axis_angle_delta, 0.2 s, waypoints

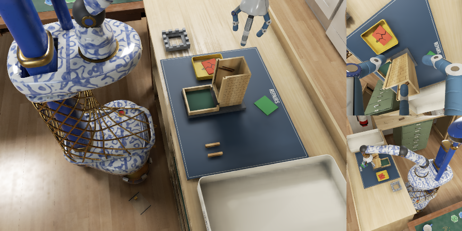R 572 -192 1077, -7 -10 -99, 49 -87 5, 76, tips 0 -46 147, 40 23 146, -40 23 147. Base. Camera 172 -905 1769, 11 53 -84, 98 -20 1

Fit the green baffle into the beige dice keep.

position: 0.6 -1.3 0.0; rotation: -0.07 -0.03 1.00 10.8; gripper: 7.7; thumb: 0.0 0.0 0.0; index: 0.0 0.0 0.0; middle: 0.0 0.0 0.0
base: 0.0 0.0 0.0
